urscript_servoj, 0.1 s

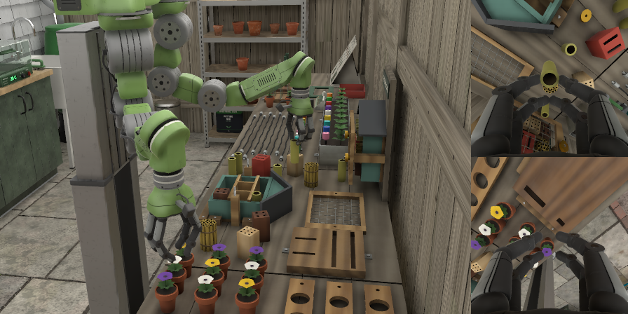R joints 61 -13 85 40 121 148 -166, 292 -573 208, 1 1 -100, -71 -70 -1, 20, tips 19 -18 147, 18 18 147, -18 18 146, -18 -18 147. L joints 5 -14 73 57 115 153 54, 494 233 184, 1 0 -100, -56 83 0, 24, tips 18 20 146, 18 -20 146, -18 -7 142, -18 7 142. Torso joints 822. Base. Camera 609 -1493 771, -18 92 -35, 98 18 -3
servoj([1.0638, -0.2183, 1.4779, 0.7046, 2.1042, 2.5793, -2.8895]) # right
rq_move(215) # right
set_thumb([0.019, -0.018, 0.147]) # right
set_index([0.018, 0.018, 0.147]) # right
set_middle([-0.018, 0.018, 0.146]) # right
set_ring([-0.018, -0.018, 0.147]) # right
servoj([0.0876, -0.2529, 1.2786, 0.9866, 2.0122, 2.6735, 0.9486]) # left
rq_move(207) # left
set_thumb([0.018, 0.020, 0.146]) # left
set_index([0.018, -0.020, 0.146]) # left
set_middle([-0.018, -0.007, 0.142]) # left
set_ring([-0.018, 0.007, 0.142]) # left
set_torso([0.822])
set_base([0.000, 0.000, 0.0000])

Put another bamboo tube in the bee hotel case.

rq_move(214) # right
set_middle([-0.018, 0.018, 0.147]) # right
servoj([-0.0306, -0.3585, 1.2873, 1.1153, 1.9194, 2.7854, 1.2002]) # left
rq_move(237) # left
set_thumb([0.018, 0.009, 0.142]) # left
set_index([0.018, -0.004, 0.140]) # left
set_middle([-0.018, -0.005, 0.141]) # left
set_ring([-0.018, 0.006, 0.141]) # left
set_base([0.000, 0.000, -0.0002])
